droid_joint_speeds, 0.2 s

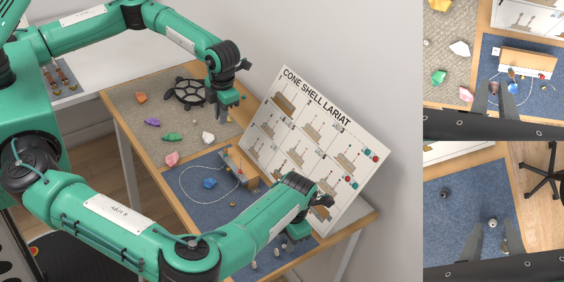R joints 104 61 -120 91 -84 73 -153, 600 -452 30, 0 0 -100, 1 -100 0, 32. L joints 98 5 -90 80 -83 92 -99, 585 -87 174, 1 0 -100, 10 -99 0, 15. Torso joints 552. Base. Camera 147 -953 1025, 31 65 -70, 91 -42 1

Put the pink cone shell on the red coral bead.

[0.00, 0.00, 0.00, 0.00, 0.00, 0.00, 0.00, 0.71, 0.00, -0.45, 0.02, -0.20, 0.01, -0.02, 0.25, 1.00, 0.000, 0.000, 0.000, 0.00]
